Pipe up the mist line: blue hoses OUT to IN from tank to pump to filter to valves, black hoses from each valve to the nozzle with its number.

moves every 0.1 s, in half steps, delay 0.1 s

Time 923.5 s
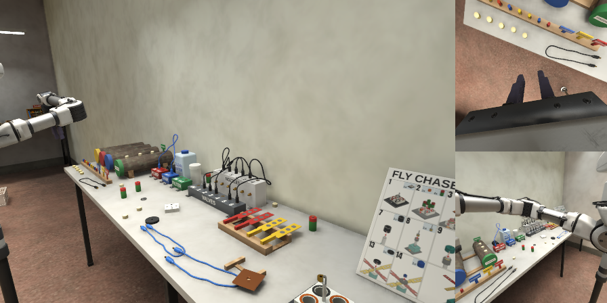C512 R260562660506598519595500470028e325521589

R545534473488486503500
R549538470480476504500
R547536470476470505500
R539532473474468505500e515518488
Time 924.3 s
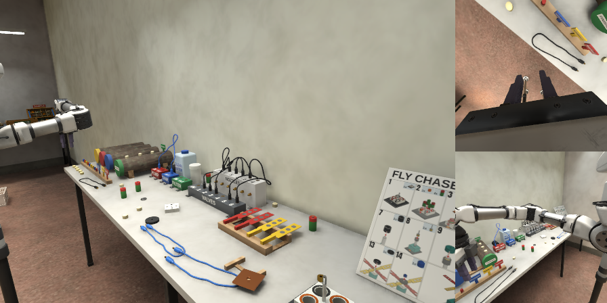C512 R277575649500600492600500504034e332529583

R536528478475470497500e492466501
R536526478475470495500e487468506
R538528478475468493500e485472508
R537528476475468491500e485482510
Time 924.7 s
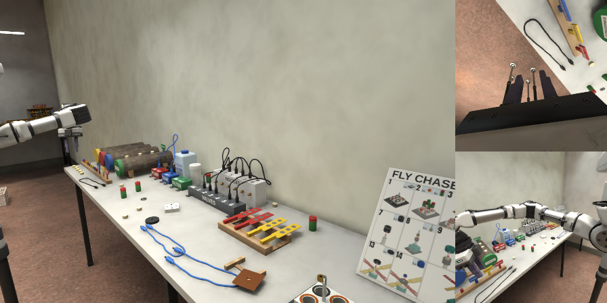C512 R284581644506597475597500526034e330522584

R535528476477468491500e483482512
R536528478477468489500e481482512
R536530478477468489500e480484514
R536530478478468486500e476482517
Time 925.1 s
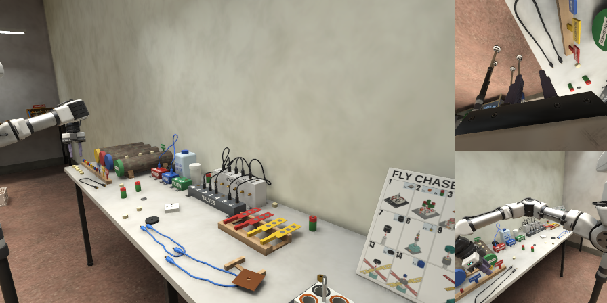C512 R292587640520590462588500547034e327519586

R536530478480468484500e480486514
R534530478480468484500e484498514
R534534478480468484500e487510514
R536538478482468482500e489514513
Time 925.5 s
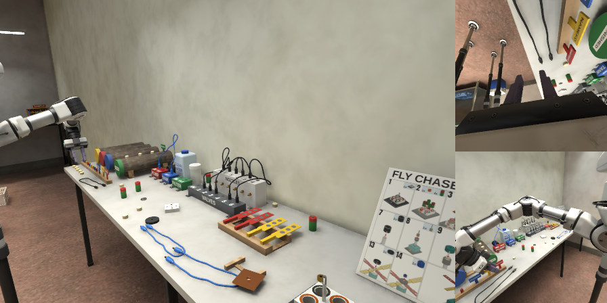C512 R299593635538581456576500565034e323518589

R541546475484472482500e497518508
R545552471486476485500e502516504
R539552473491486491500e510518497
R530540480498494496500
